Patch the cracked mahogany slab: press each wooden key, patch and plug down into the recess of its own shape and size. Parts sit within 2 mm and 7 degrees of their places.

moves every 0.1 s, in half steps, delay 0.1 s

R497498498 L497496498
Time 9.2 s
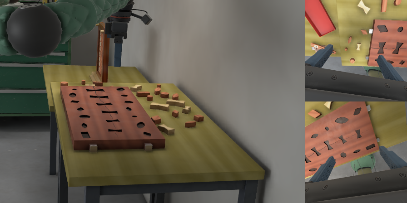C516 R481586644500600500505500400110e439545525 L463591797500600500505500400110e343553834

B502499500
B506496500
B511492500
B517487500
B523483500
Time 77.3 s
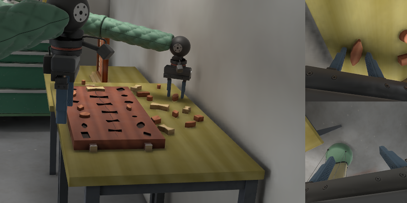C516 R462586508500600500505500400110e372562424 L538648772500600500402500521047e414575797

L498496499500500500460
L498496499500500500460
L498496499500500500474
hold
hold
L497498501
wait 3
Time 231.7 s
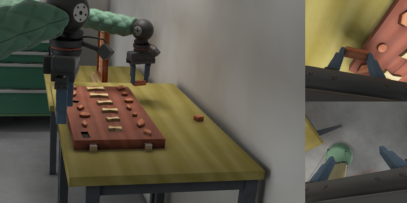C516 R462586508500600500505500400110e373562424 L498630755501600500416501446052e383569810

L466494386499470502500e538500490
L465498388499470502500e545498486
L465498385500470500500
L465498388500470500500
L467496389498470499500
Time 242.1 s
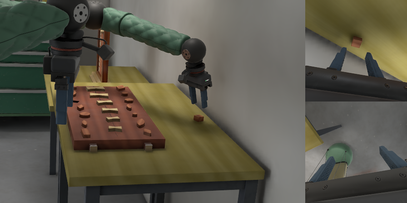C516 R462586507500600500505500400110e372562424 L557635706521596516440500580047e445566774

hold
hold
hold
L498498503
hold
hold
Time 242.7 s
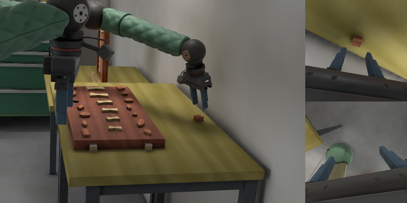C516 R462586507500600500505500400110e372562424 L558636707523596516444500583047e445567774

L496496502
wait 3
L499514502
L500528500
L498540499
L497540501e512520486
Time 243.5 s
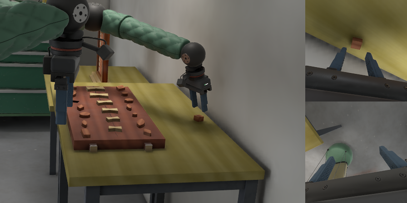C516 R462586507500600500505500400110e372562424 L558639707522596516444500583047e445568774

L496536502e508516491
L499526502e508512491
L499518502
L499508502
hold
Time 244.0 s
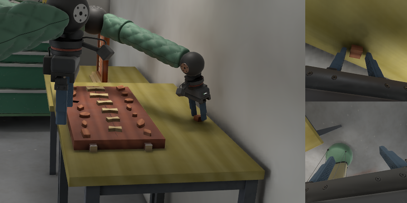C516 R462586507500600500505500400110e372562424 L558647707523596516444500583047e445571773

L497498501
L497496501498500499460
L497498501498500499460
L499498502500500500460
L499498502500500500465
hold
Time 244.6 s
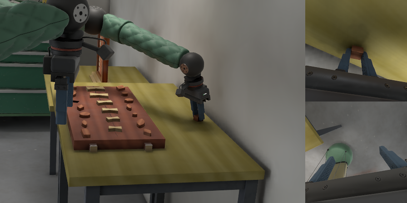C516 R462586507500600500505500400110e372562424 L558648707523596515444500583026e445571774

hold
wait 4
L498496499
hold
hold
hold
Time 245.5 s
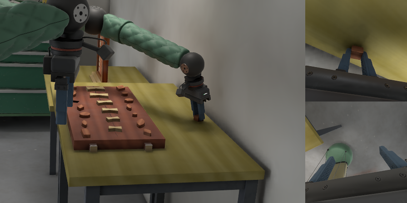C516 R462586507500600500505500400110e372562424 L558648706523596515444500583025e445571773

L496488502
L496478502
L492466502500492500500
L485456503500482500500
L468450503500472500500
L451448504500464500500
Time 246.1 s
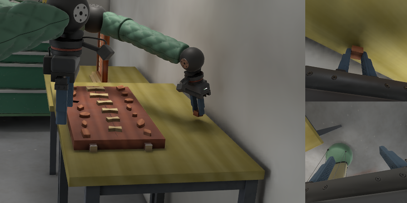C516 R462586507500600500505500400110e372562424 L556642706522596517439500579025e445569774

L439454506500460500500e489482512
L434462506500460500500e488484514
L431472504501460503500e487492511
L427478507501460503500e486494513
L425484506499460502500
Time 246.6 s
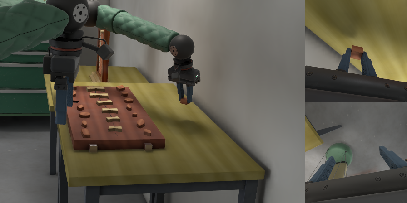C516 R462586507500600500505500400110e372562424 L542631707515596523416500555025e440564779

L424488505500460500500
L421494505500460500500
L424496505500460500500
L425498506499460502500
L424500505499460502500e482504515
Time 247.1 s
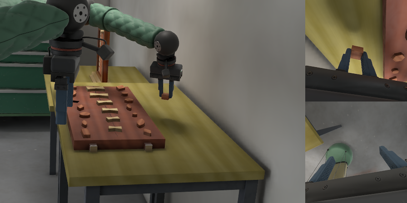C516 R462586507500600500505500400110e372562424 L523629708507596527403501522025e433564785

L425500506499462502500e481502517
L421498505500460500500e476504518
L423498506500460500500e477506517
L424498505499460502500
L424498505499460502500
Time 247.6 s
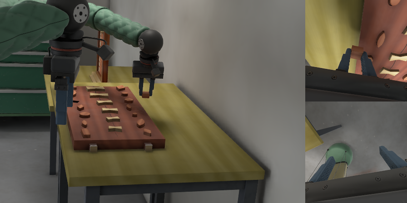C516 R462586507500600500505500400110e372562424 L504629709497596527401501487025e425565791

L424498505501460503500
L423498506500460500500
L424498505500460500500
Re511500504 L424498505500460500500e467502518
L425498503499460502500e466498520
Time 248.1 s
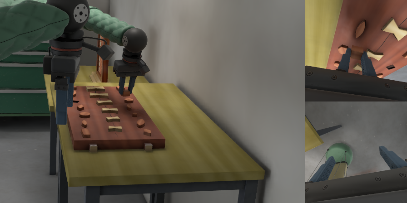C516 R462586507500600500505500400110e373562424 L484629710488596524412501453025e415567797

L424498505499460502500
L425498506499462502500
L425500506500460500500
L424500505500460500500
L422502504500460500500
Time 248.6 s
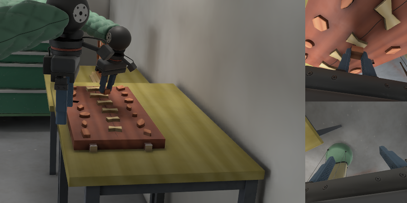C516 R462586507500600500505500400110e373562424 L465629711480596518433500425025e403567803

L425502503499460502500
L425504503499460502500
L429504503500462500500
L438506504500462500500
L450506503500464500500
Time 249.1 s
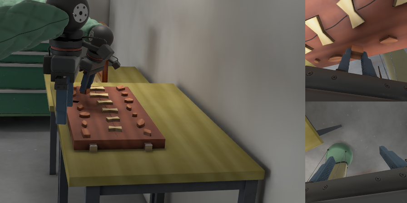C516 R462586507500600500505500400110e373562424 L446630711474596510463500407025e388568809

L467506502499474502500
L481504501500482500500
L490502501
L495500501
hold
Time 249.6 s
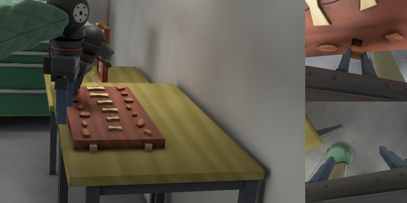C516 R462586508500600500505500400110e373562424 L439632711473596505484500401025e380569811

hold
L497512501e507500500
L497526501e511500497
L499530502
L499526502498500499500
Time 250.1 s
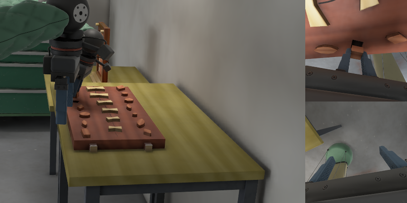C516 R462586508500600500505500400110e373562424 L438636711473596505484500401025e380569811

L499522502
L499518502
L498516499
L497514501
L497508501
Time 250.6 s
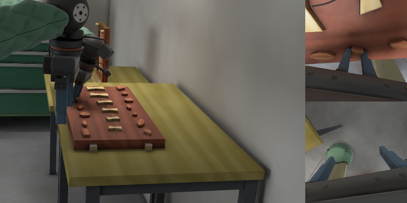C516 R462586507500600500505500400110e373562424 L439641712473596505484500401025e381570811

L497500501500500500513
L497498501
hold
hold
L497494501499500497500
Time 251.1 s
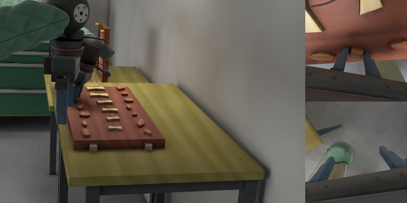C516 R462586508500600500505500400110e373562424 L439641712473596505484500401038e381570811

L500482500497500485500
L500470500494500471500
L500468500493500464500
L501476503494500466500
L503488502498500480500
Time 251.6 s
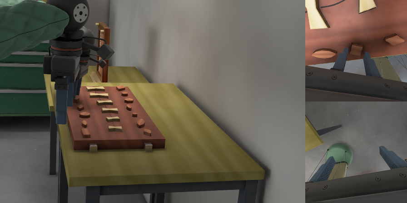C516 R462586508500600500505500400110e373562424 L439636711492600501484500401038e372569813

hold
hold
L497498501500500500462
hold
hold
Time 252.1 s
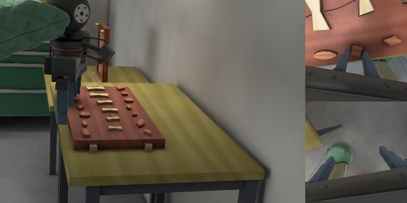C516 R463586508500600500505500400110e373562424 L440635712498600500484500401021e368568813

L497498501
L500500500
L500508500
L497518501
L497526501
